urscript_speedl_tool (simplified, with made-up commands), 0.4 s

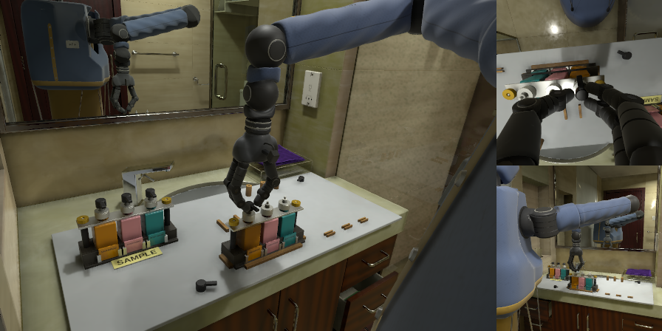R 30 372 711, -2 100 -1, -90 -2 -43, 18, tips 0 -20 175, 15 20 177, -15 20 177. Base. Camera 1348, 2 37 93, 100 -6 0

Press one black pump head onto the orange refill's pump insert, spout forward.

speedl(in_tool([0.008, 0.014, -0.082, 0.00, 0.01, -0.13]), a=5)
rq_move(166)
set_thumb([0.000, -0.043, 0.003])
set_index([0.000, 0.042, 0.000])
set_middle([0.000, 0.041, 0.003])
set_base([0.000, 0.000, 0.000])
